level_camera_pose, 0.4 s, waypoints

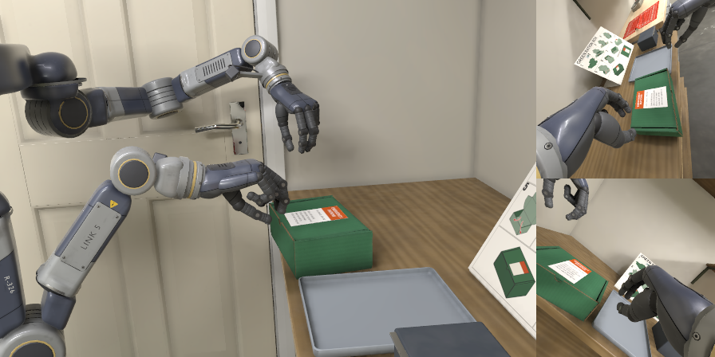R -12 281 801, 56 81 16, 78 -58 23, 12, tips 15 33 125, 23 60 125, 6 61 125, -10 40 66, -21 39 59. L 48 231 1075, 6 100 -7, -61 9 78, 31, tips 15 -24 124, 24 -70 125, 6 -70 126, -10 -40 66, -21 -39 60. Base. Camera 1247, -2 27 96, 100 6 0
R497570450556581516578442523012t500500500i500500500m500500500r500500500l500500500 L512558519506600493439509578031t500500500i500500500m500500500r500500500l500500500 B500500500

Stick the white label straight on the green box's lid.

R490580470561576524570435528000t500508500i500492500m500492500 Li501500500m500499500r500500499
